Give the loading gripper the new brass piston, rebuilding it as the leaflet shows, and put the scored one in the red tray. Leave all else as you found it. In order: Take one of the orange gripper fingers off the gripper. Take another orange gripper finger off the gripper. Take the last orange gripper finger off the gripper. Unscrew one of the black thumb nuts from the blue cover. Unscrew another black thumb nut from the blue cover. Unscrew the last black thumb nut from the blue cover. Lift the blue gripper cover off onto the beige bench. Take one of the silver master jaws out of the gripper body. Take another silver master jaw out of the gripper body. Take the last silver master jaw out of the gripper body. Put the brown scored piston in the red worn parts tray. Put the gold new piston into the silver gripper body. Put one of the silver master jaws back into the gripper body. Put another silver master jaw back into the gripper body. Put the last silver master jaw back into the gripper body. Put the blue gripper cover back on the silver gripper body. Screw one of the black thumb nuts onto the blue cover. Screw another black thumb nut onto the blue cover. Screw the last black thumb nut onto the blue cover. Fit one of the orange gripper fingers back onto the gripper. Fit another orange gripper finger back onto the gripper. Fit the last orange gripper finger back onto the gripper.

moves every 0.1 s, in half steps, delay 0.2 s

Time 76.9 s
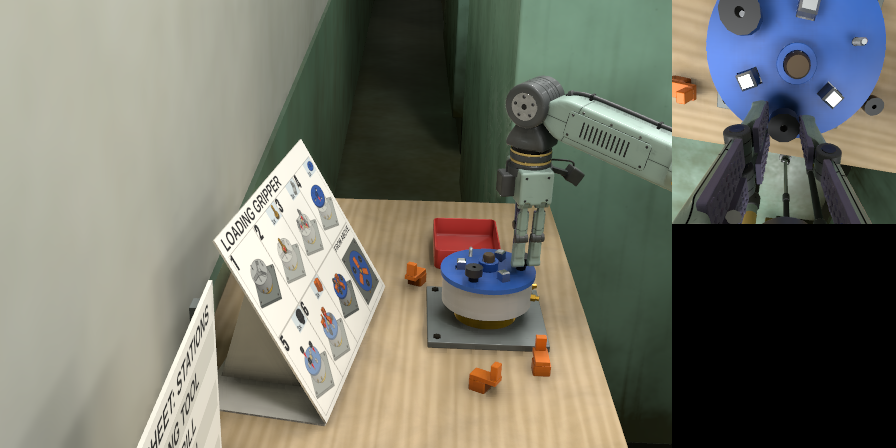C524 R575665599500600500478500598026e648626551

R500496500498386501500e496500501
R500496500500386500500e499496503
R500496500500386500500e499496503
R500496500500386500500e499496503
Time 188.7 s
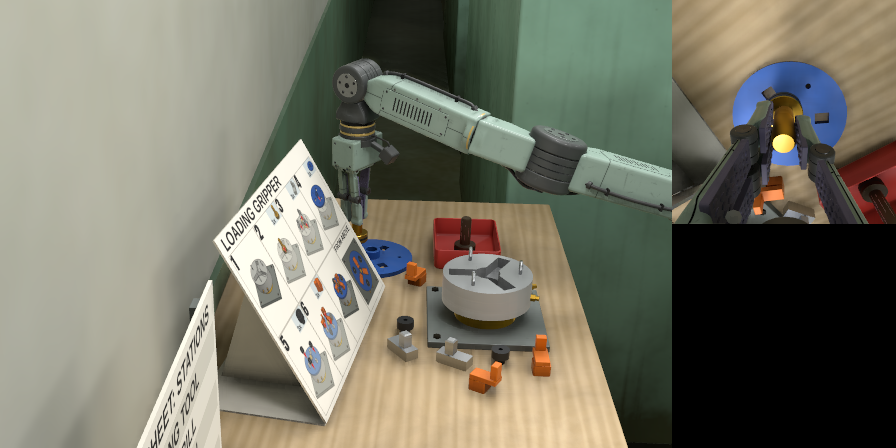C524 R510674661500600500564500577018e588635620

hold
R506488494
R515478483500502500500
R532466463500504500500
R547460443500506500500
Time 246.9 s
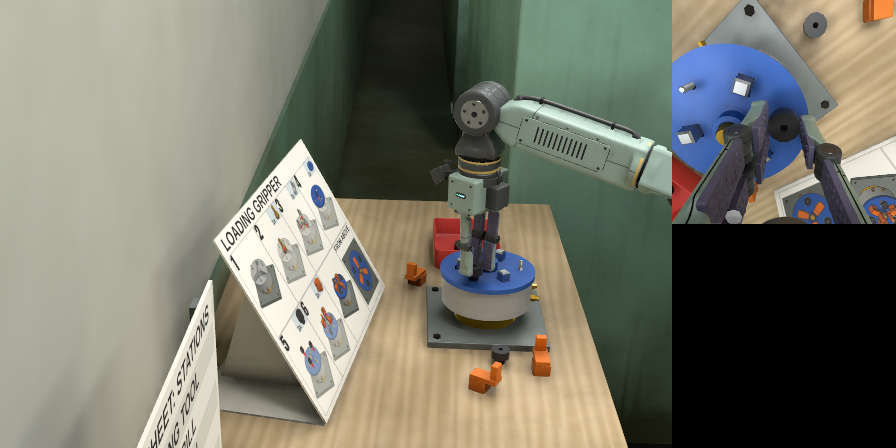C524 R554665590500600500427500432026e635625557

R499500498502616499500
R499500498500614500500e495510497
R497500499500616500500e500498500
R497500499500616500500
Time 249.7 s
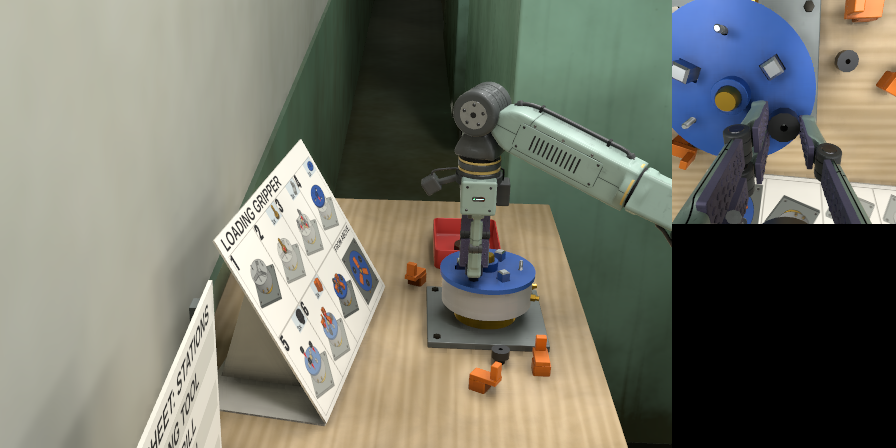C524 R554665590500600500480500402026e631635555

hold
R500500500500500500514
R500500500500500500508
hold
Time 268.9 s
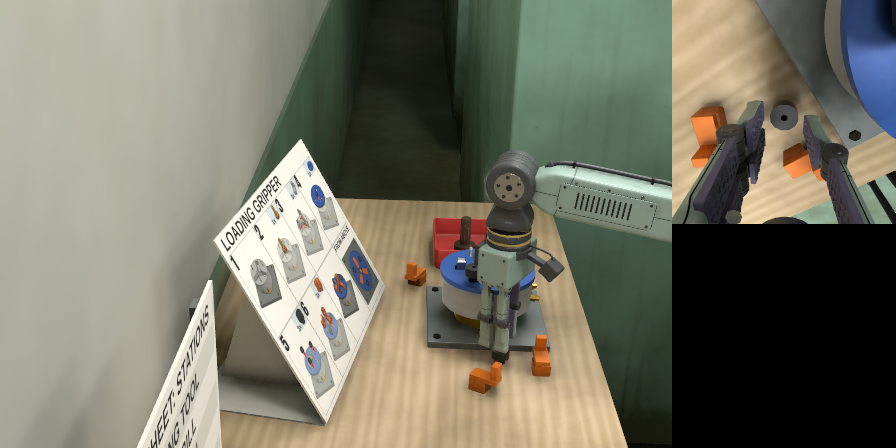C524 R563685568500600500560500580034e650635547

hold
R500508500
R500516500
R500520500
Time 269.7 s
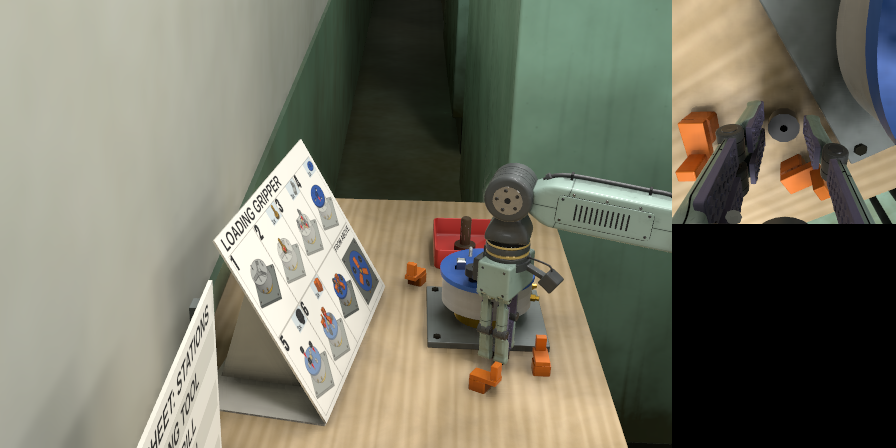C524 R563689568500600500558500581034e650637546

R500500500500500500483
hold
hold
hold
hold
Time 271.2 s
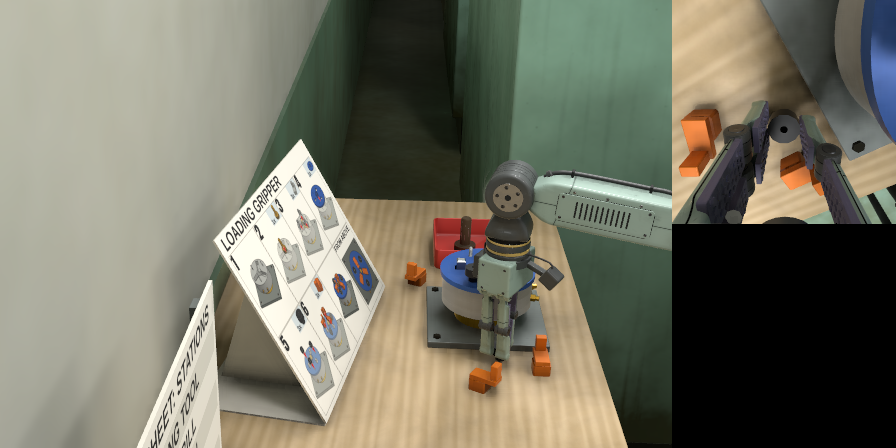C524 R563688568500600500558500581026e650637546

R503428510500460500500e501460516
R504430513500460500500e495480510
R505432517500460500500e492488507
R508438525500460500500e487494506
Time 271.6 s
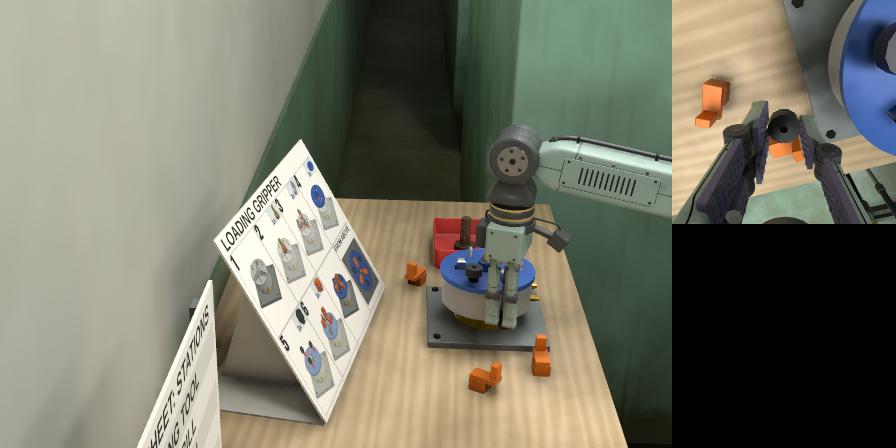C524 R563673569500600500535500594026e650628550

R512440532500460500500e488492508
R515446541499460498500e485498507
R517454547499460498500e485496507
R520468557500460500500e489500504
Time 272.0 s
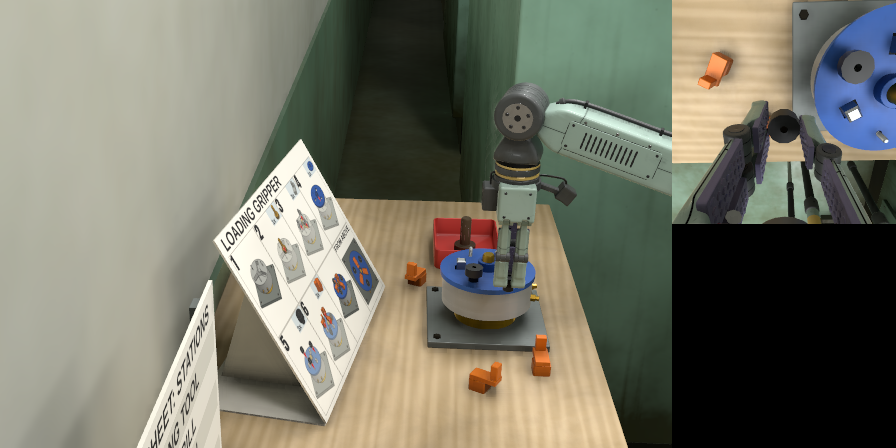C524 R565661573499600500510500599026e648626551

R522480562500460500500e490500503
R524494564500460500500e495496504
R522508564502460499500e494500502
R522522562502460499500e498500501
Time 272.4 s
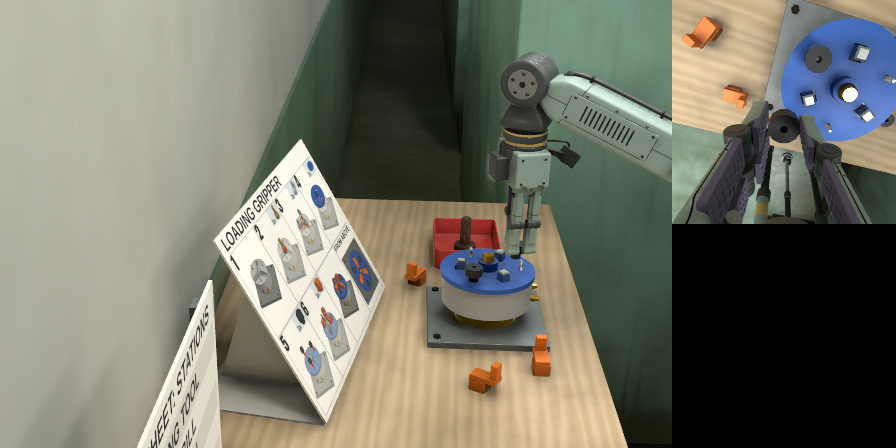C524 R569652585499600499478500598026e646625552

R519532555502462499500
R513536534500474500500
R507534515500486500500
R501522502
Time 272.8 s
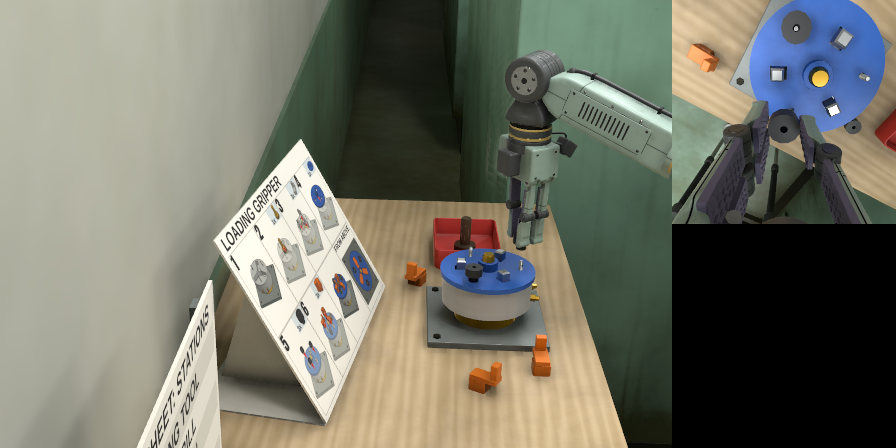C524 R573655596500600499455500589026e646625552

hold
hold
hold
R500500500
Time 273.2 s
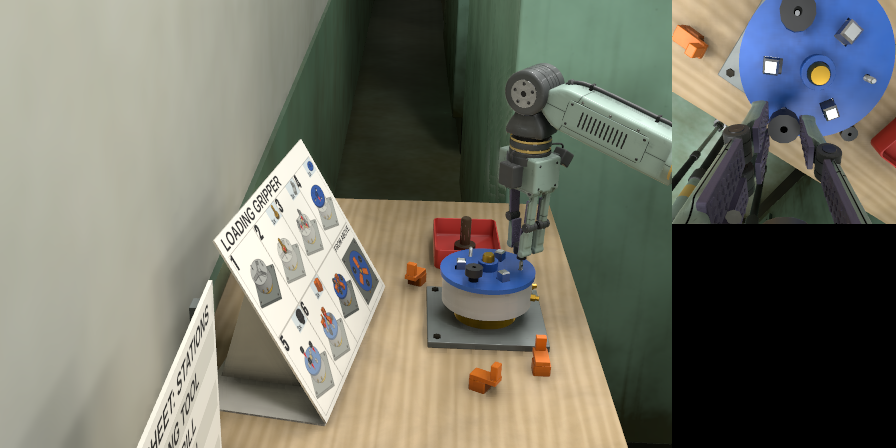C524 R574660599500600499446500584026e646626552

R500504500
R500510500
R500514500
R500518500
R500518500
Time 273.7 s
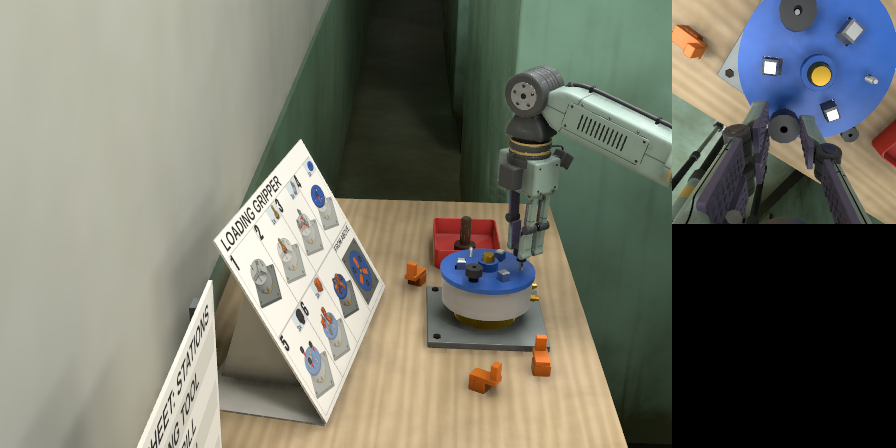C524 R574662599500600499446500584026e646627551

hold
R500504500
hold
hold
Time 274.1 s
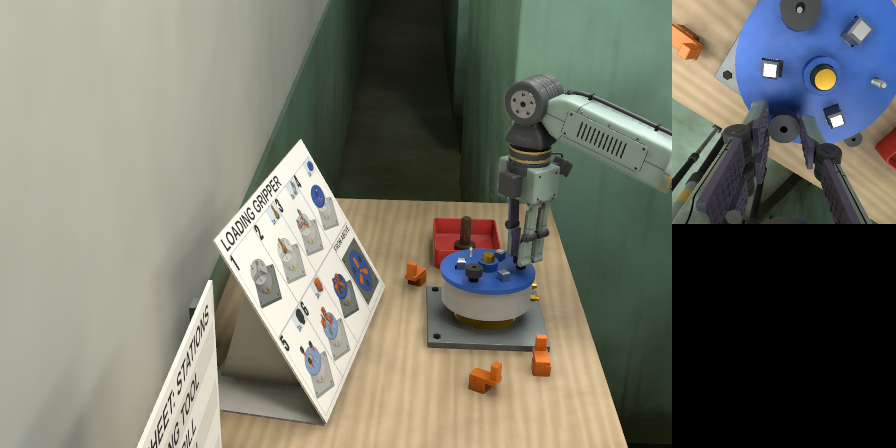C524 R574664599500600499446500584026e646628551

R498502501502546499500e492516496
R498502501502592499500e492516496
R498502501502612499500e492516496
R498502501500618500500e500500500
R498502501500618500500e500502500
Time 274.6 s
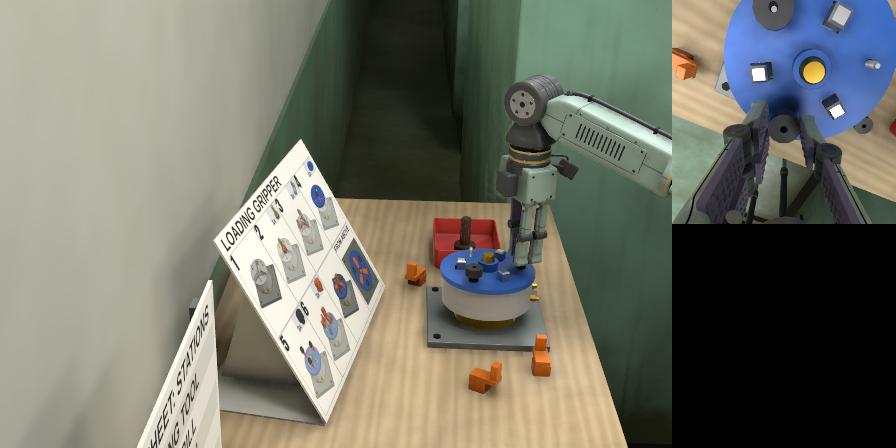C524 R574664599500600500464500593026e645630550

R500502500502618499500e502500499
R498502501502618499500e497510497
R498502501502618499500e499504498
R498502501502614499500e502498499
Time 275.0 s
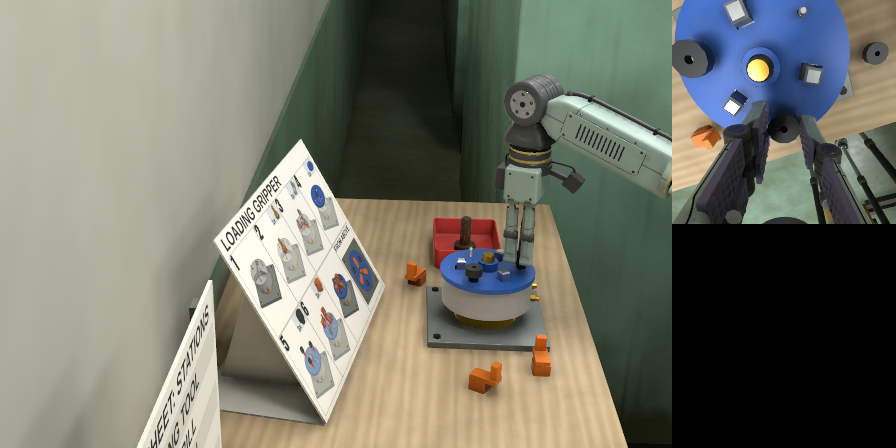C524 R574664599500600500553500585026e645631550

R497502499500616500500e500500500
R497502499500616500500e502500499
R497502499502616499500e496508499
R497502499502616499500e498500501
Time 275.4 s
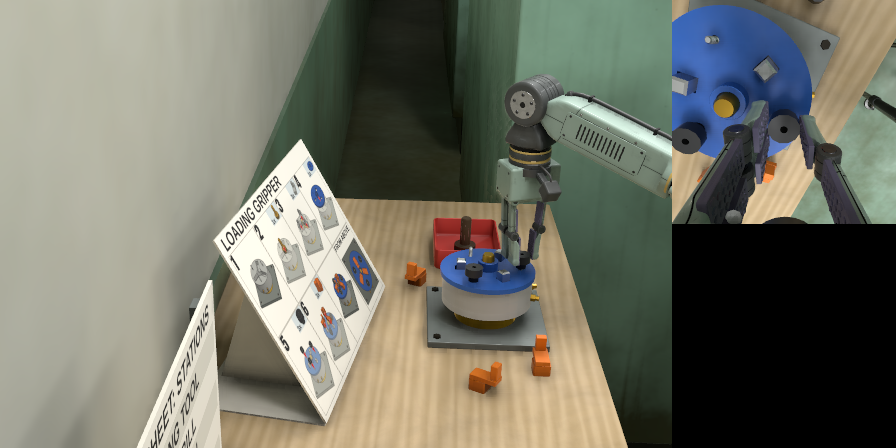C524 R575664600500600500598500518026e645631550

R497502499500618500500e496502501
R497502499500618500500e499496503
R496502499500616500500e501496502
R496502499500614500500e496500501
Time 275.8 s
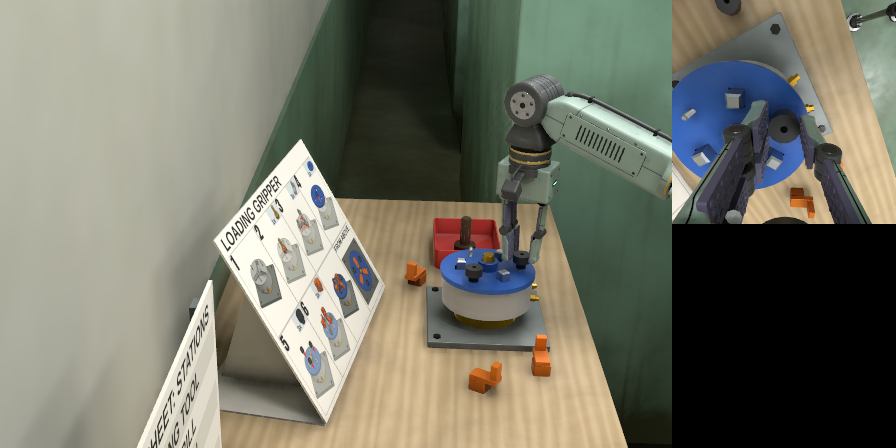C524 R575665599500600501580500440026e645631550

R496502499500618500500e496504499
R496502499500618500500e496506499
R496502501500608500500e489518497
R496502501500568500500
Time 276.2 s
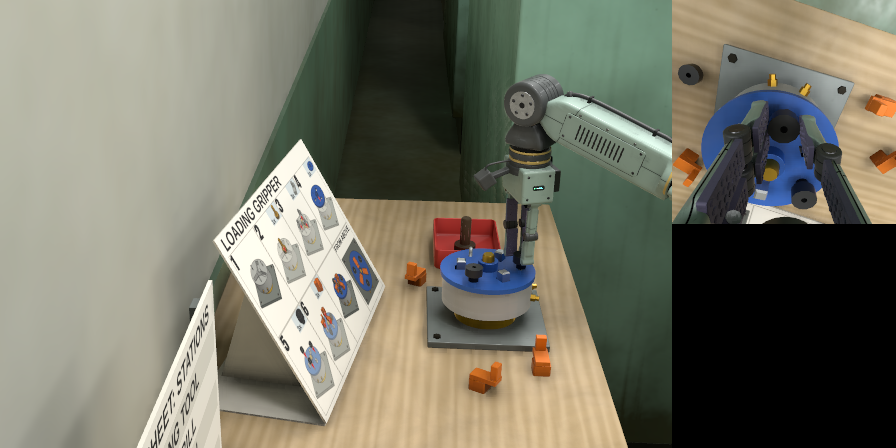C524 R575665599501600500520500402026e644631550

R496502501501528502500
hold
hold
R496502501500500500514
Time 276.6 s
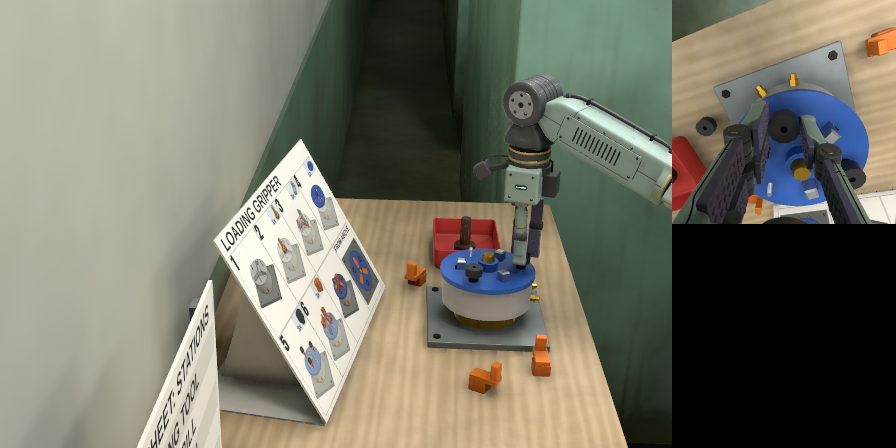C524 R575665599501600500459500409026e643634550

R496502501500500500508
hold
R500500500501498502500
R500500500501490502500
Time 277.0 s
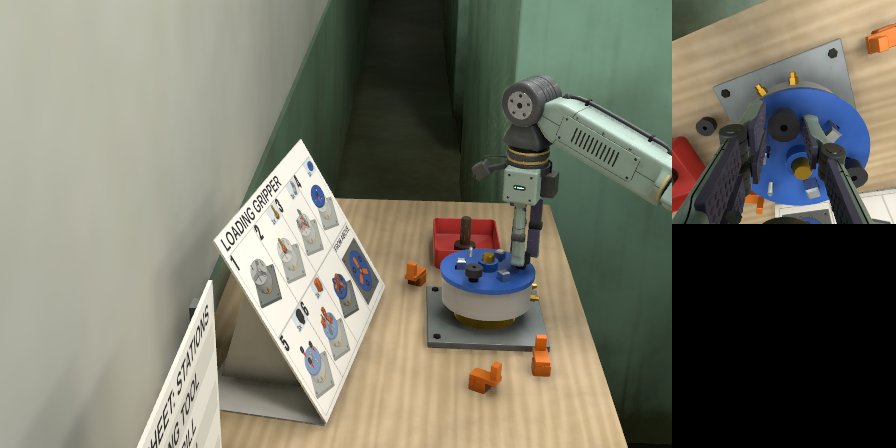C524 R574665599501600500458500409034e642634550

R500500500500454500500e511480503
R500498500500412500500e521460508
R502498499500390500500e526452511
R500500500500386500500e517470507
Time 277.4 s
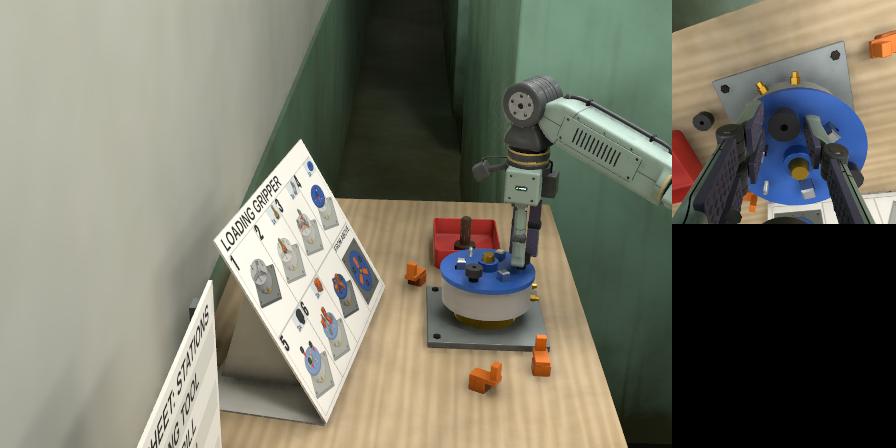C524 R574665600500600500471500404034e643633550

R499500498500386500500e509486503
R500500500500386500500e499502498
R500500500498386501500e502498499
R501500502498384501500e500500500
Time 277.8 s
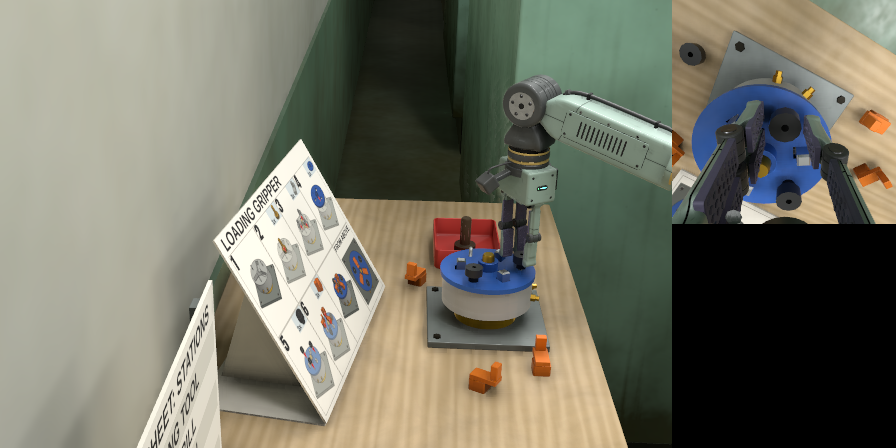C524 R574665599501600500548500412034e647626551

R500500500500384500500e502500499
R500500500501382502500e502500499
R500500500500384500500e499504498
R500500500500386500500e498502501
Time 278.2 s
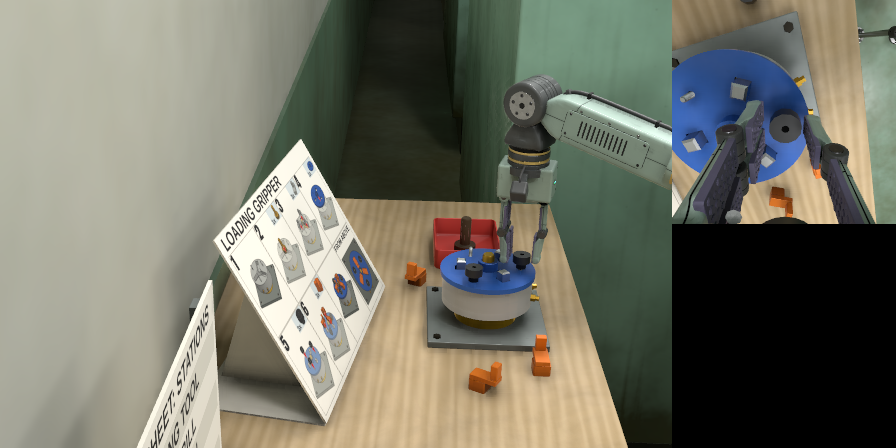C524 R574665599500600500597500475034e647626551

R500500500500388500500e498502501
R500500500498382501500e500500500
R500498500500384500500e500500500
R500498500500384500500e497502499
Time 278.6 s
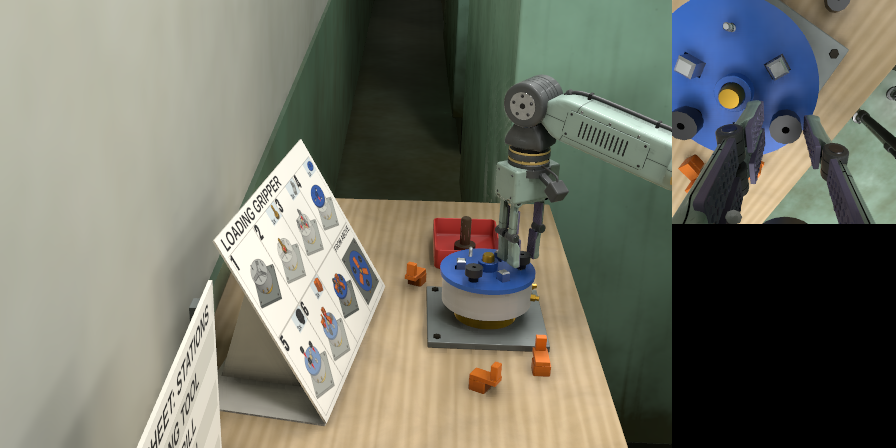C524 R574665599500600501589500545034e647626551

R500500500500384500500e503496501
R500500500500384500500e498500501
R500500500498384501500e500500500
R500500500500384500500e497502499
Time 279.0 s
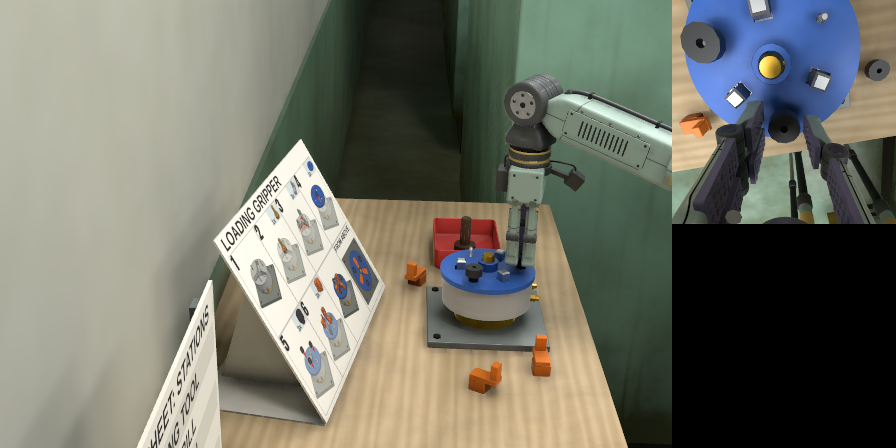C524 R574664599500600500527500596034e647626551

R500500500500386500500e501496502
R500500500500384500500e503496501
R500500500498384501500e500502500
R500500500498384501500e499502498
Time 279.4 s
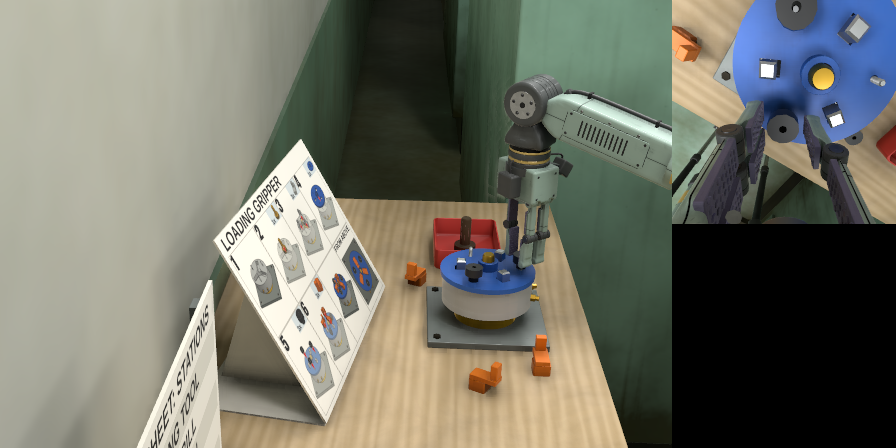C524 R574665599500600500448500586034e647626551

R500500500500386500500e497504499
R500500500501386502500e500500500
R500500500501386502500e503498501
R500500500500394500500e501496502
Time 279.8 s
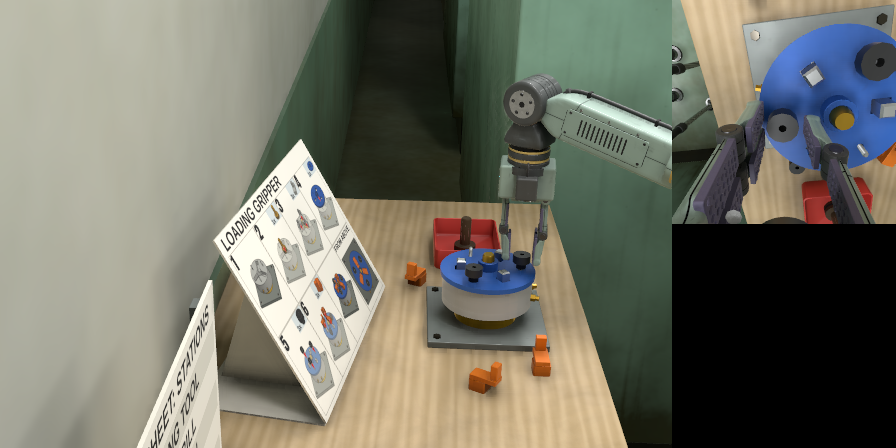C524 R574664599500600500400500509034e647626551

R500500500500430500500
R500500500500472500500
hold
R500500500500500500482
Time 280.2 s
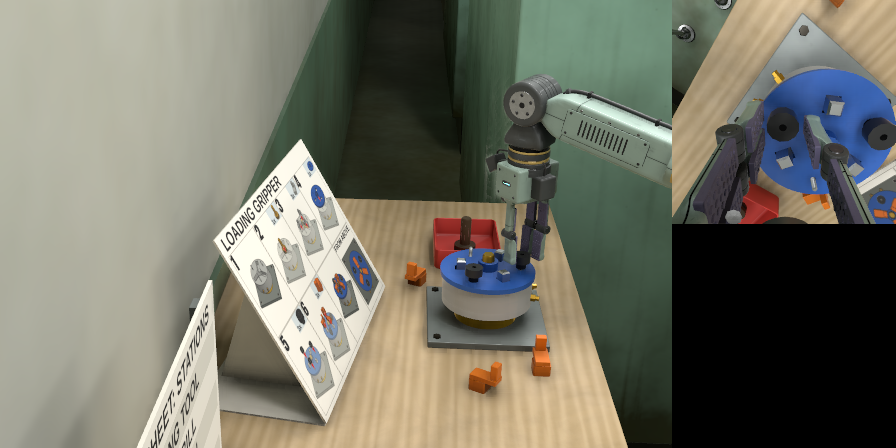C524 R574665599500600500416500446034e647625552

hold
hold
hold
hold
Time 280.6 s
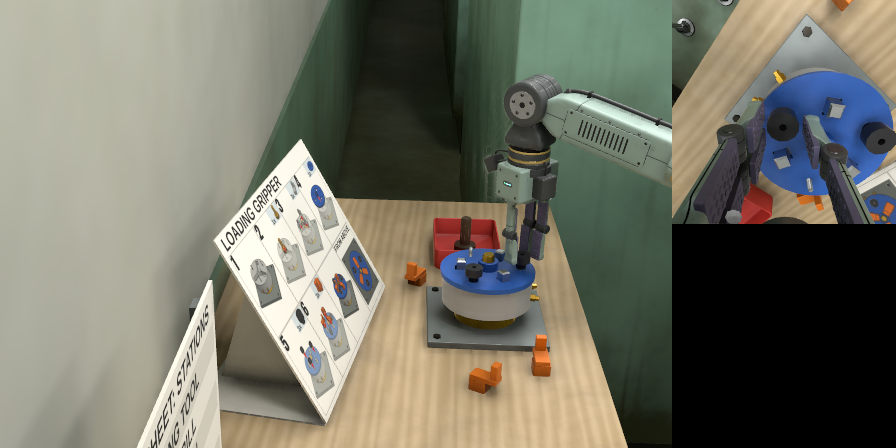C524 R574665599500600500419500442030e647625552

hold
hold
hold
R499500498500508500500
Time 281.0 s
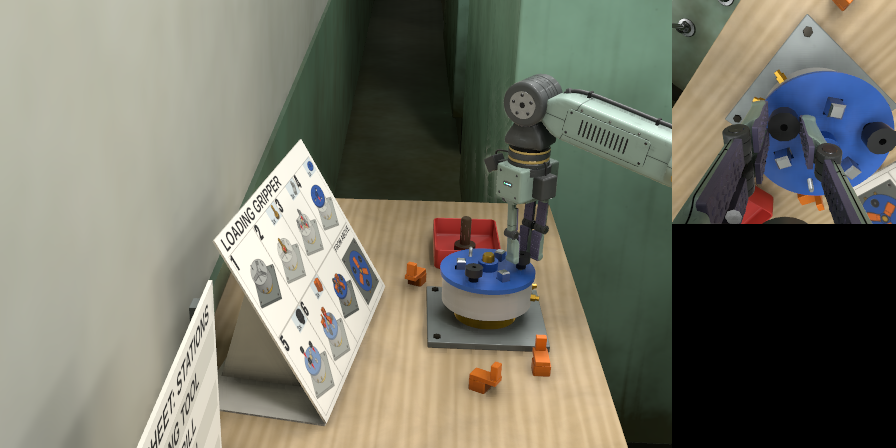C524 R574665600500600500419500442027e647625552

R499500498500546500500
R499500498500588500500
R497500499500612500500e486524494
R497500499500614500500e491516497
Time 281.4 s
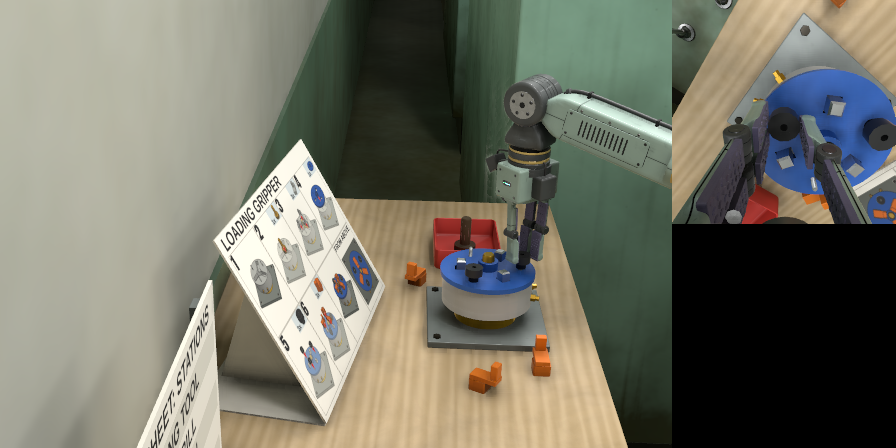C524 R574665600500600500413500452026e647627551

R497500499500614500500e500500500
R497500499500616500500e500502500
R497500499500616500500e503496501
R497500499500618500500e503496501
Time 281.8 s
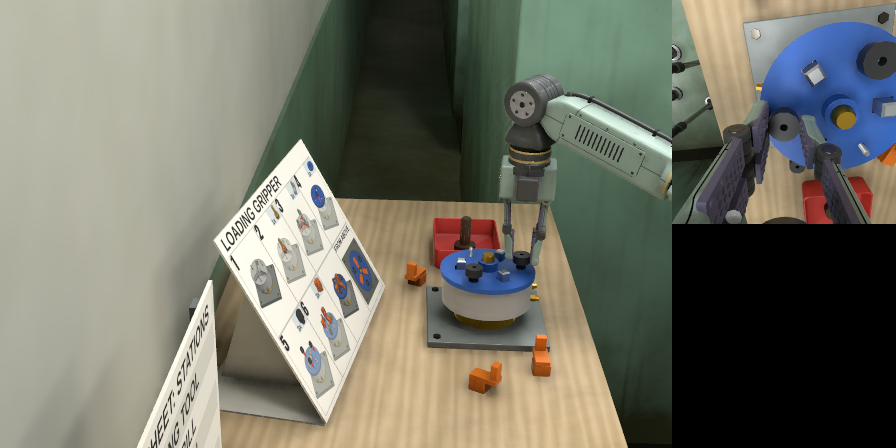C524 R575665600500600500404500529026e645631550

R496500499500614500500e498500501
R496500499500618500500e497502499
R496500499500616500500e496506499
R496500499501616502500e503496501
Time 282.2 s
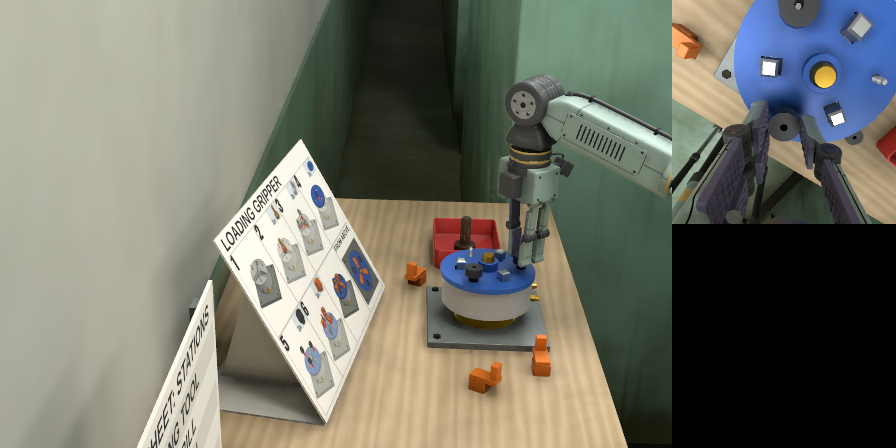C524 R575665599500600500457500590026e645631550

R496500499501616502500e504500499
R496500501500618500500e502496499
R496500501502618499500e496506499
R496500501502614499500e497506499
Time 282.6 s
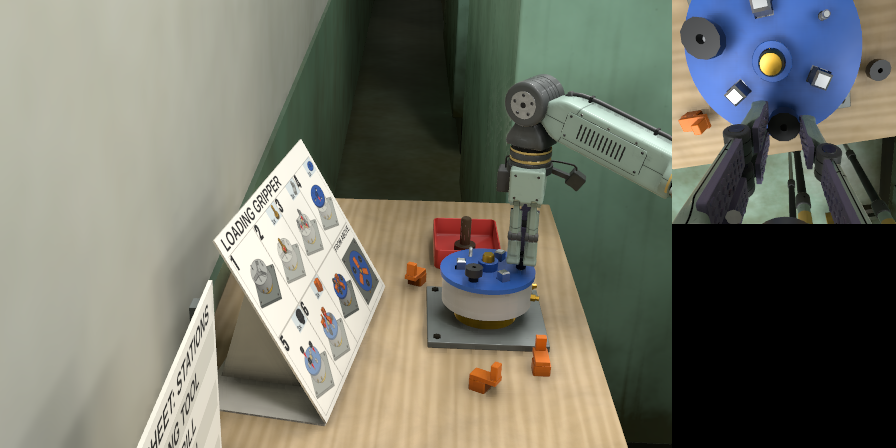C524 R575665599500600500536500593026e645631550

R496500501502618499500e500500500
R496500501502616499500e500500500
R496500501502616499500e501494502
R497500503502618499500e494506500
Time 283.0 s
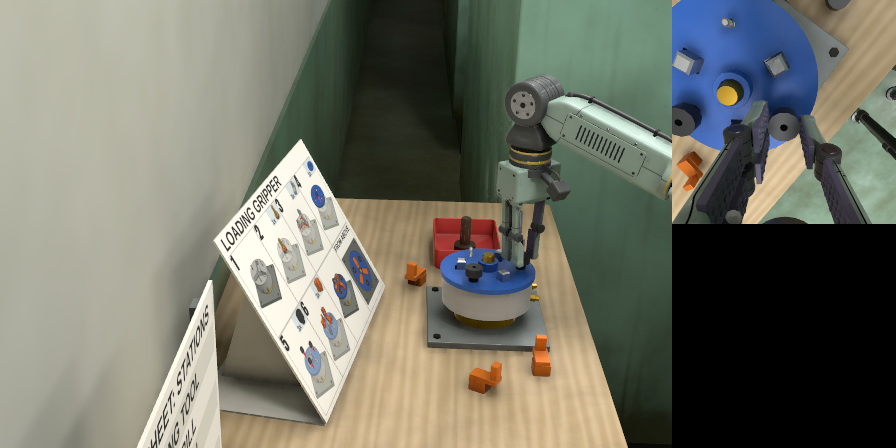C524 R575665599500600500593500537026e645631550

R497500503502614499500e496500501
R499500503502616499500e496502501
R499500503502616499500e499496503
R499500503500616500500e499494503
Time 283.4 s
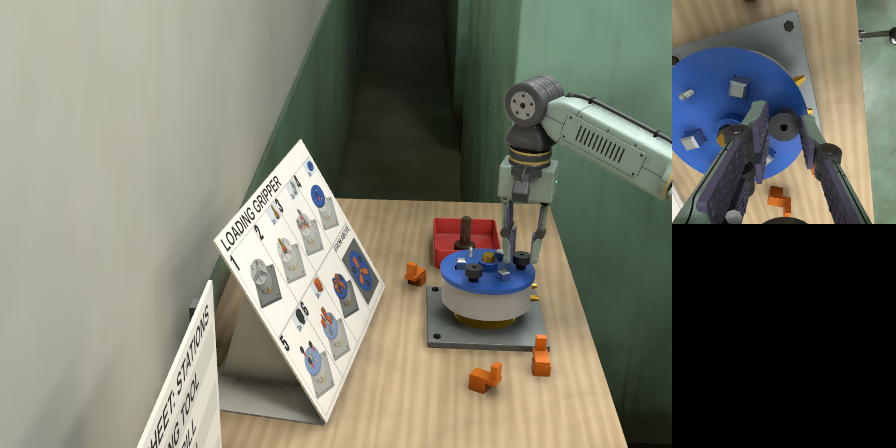C524 R575665599500600500590500457026e645631550

R499500503500618500500e496500501
R499500503500618500500e496502501
R498500501499616498500e494506500
R500500500499610498500e489518497
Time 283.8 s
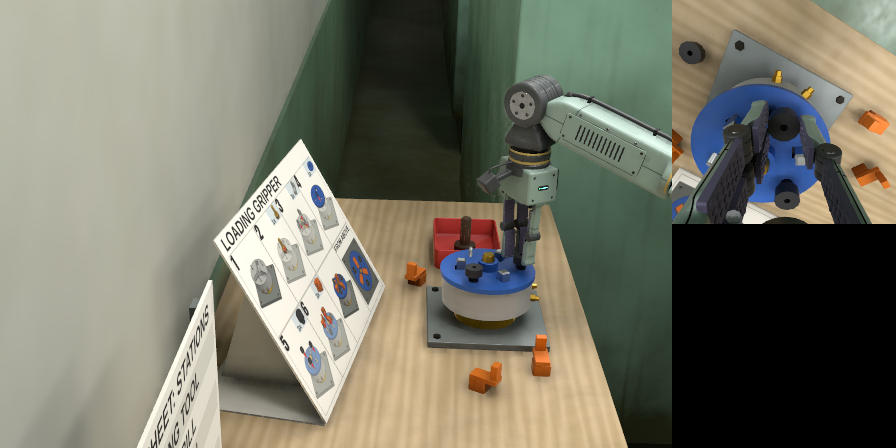C524 R574665599500600500529500404026e645631550

R500500500500568500500
R500500500500526500500
hold
hold
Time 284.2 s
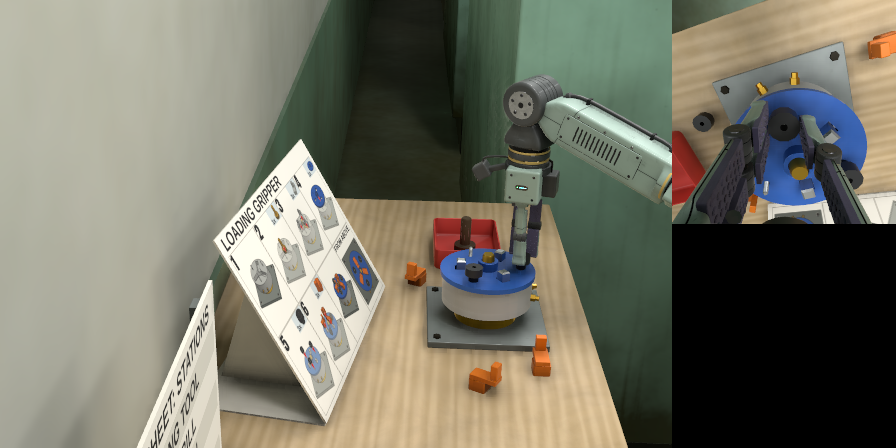C524 R574665599500600500461500408026e643634550

R500500500500500500515
R500500500500500500508
hold
hold
